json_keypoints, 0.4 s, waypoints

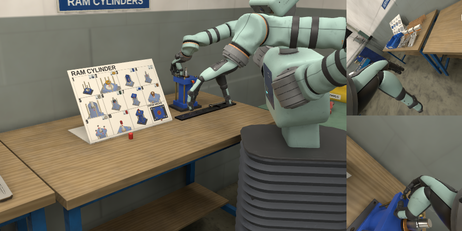R 481 -488 155, -1 0 -100, 63 -78 0, 12, tips 15 21 90, 15 56 92, 6 36 62. L 328 436 308, 0 0 -100, -94 -35 0, 81, tips 13 10 103, 18 -89 104, 3 -90 105. Base. Camera 346 1295 576, 8 -94 -33, -100 -9 1
{"right": {"points": [482.0, -487.8, 274.8, 471.1, -475.3, 154.8, 491.6, -500.5, 154.8], "thumb": [14.6, 20.8, 90.1], "index": [14.6, 55.7, 91.7], "middle": [5.7, 36.0, 61.8]}, "left": {"points": [327.9, 436.0, 428.4, 280.9, 418.6, 308.3, 375.3, 453.6, 308.5], "thumb": [12.7, 10.3, 103.3], "index": [17.8, -89.0, 104.3], "middle": [3.4, -89.5, 105.2]}, "base": [0.0, 0.0, 0.000]}

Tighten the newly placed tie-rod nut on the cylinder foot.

{"right": {"points": [482.4, -490.1, 274.6, 469.2, -481.1, 154.7, 494.8, -498.6, 154.5], "thumb": [14.6, 22.4, 90.1], "index": [14.8, 56.0, 91.3], "middle": [4.7, 36.1, 62.8]}, "left": {"points": [327.8, 435.6, 428.6, 280.9, 418.4, 308.4, 375.2, 453.3, 308.7]}}
